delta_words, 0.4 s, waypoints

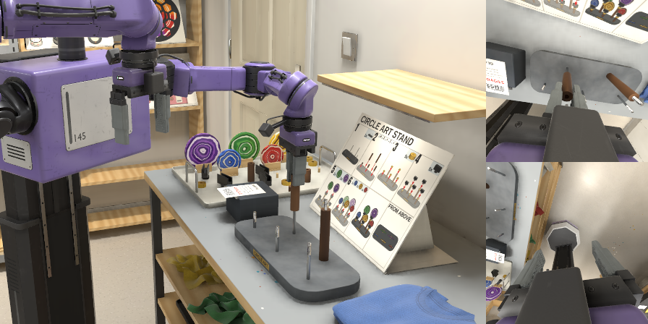R -188 306 1158, 0 100 0, -60 0 -80, 94. L 125 494 1433, 0 100 0, 37 0 -93, 21. Base. Camera 665, 0 30 95, 100 0 0

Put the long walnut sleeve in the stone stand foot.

R right 0 L down 63 tipaway 0 close 8
